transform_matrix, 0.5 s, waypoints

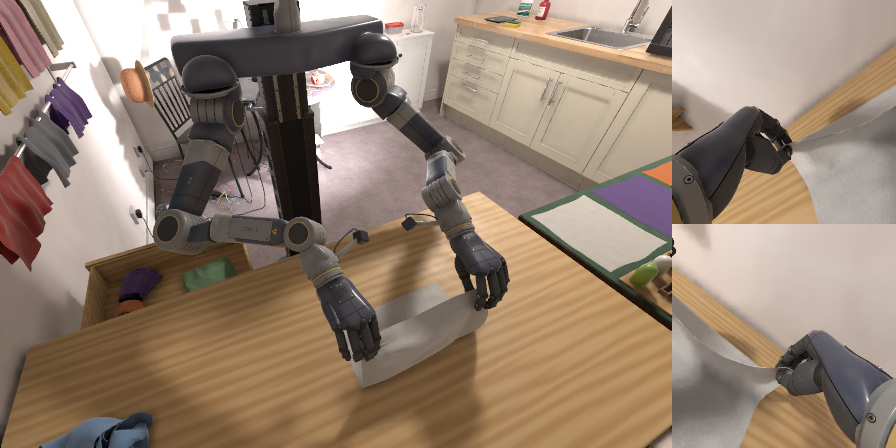R 647 -86 898, 47 6 -88, 88 11 47, 0, tips 15 43 123, 21 55 126, 4 53 124, -12 49 121, -28 51 109. L 649 161 897, 47 -4 -88, -88 6 -47, 0, tips 16 -43 121, 21 -57 124, 4 -59 124, -13 -56 122, -27 -58 110. Base. Camera 879 -232 1449, -69 27 -67, 39 92 -3
right matrix: -0.128 0.875 0.466 0.647 0.992 0.112 0.062 -0.086 0.002 0.470 -0.883 0.898; gripper: 0.000; thumb: 0.015 0.043 0.123; index: 0.021 0.055 0.126; middle: 0.004 0.053 0.124; ring: -0.012 0.049 0.121; little: -0.028 0.051 0.109
left matrix: -0.076 -0.879 0.471 0.649 -0.997 0.064 -0.041 0.161 0.006 -0.473 -0.881 0.897; gripper: 0.000; thumb: 0.016 -0.043 0.121; index: 0.021 -0.057 0.124; middle: 0.004 -0.059 0.124; ring: -0.013 -0.056 0.122; little: -0.027 -0.058 0.110
base: 0.000 0.000 0.000

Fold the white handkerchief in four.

right matrix: -0.129 0.876 0.465 0.604 0.992 0.113 0.062 -0.083 0.002 0.469 -0.883 0.870; thumb: 0.016 0.050 0.121; index: 0.020 0.049 0.123; middle: 0.004 0.052 0.124; little: -0.027 0.051 0.109
left matrix: -0.076 -0.880 0.469 0.606 -0.997 0.065 -0.041 0.166 0.006 -0.471 -0.882 0.869; thumb: 0.016 -0.045 0.121; index: 0.021 -0.055 0.123; little: -0.027 -0.059 0.110
